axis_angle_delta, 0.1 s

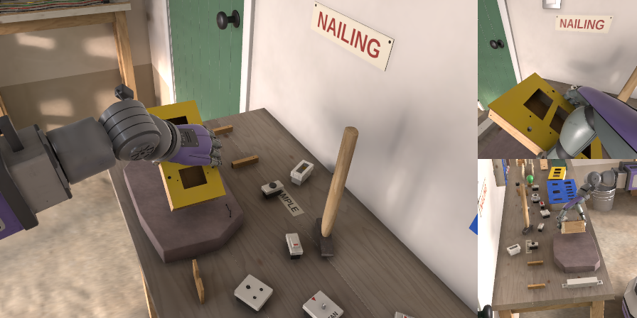R 662 197 144, 0 56 -83, 100 -1 0, 93, tips 14 -5 122, 21 108 116, 4 102 123, -13 109 117, -28 102 98. Base. Camera 481 -378 601, 37 70 -62, 90 -44 3

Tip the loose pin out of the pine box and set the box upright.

position: 0.2 0.0 0.9; rotation: 1.00 0.04 -0.04 9.7; gripper: 7.9; thumb: -0.6 2.6 0.0; index: 0.0 -1.2 0.3; middle: 0.1 -1.6 0.1; ring: 0.1 -0.6 0.2; little: 0.1 -0.2 0.1
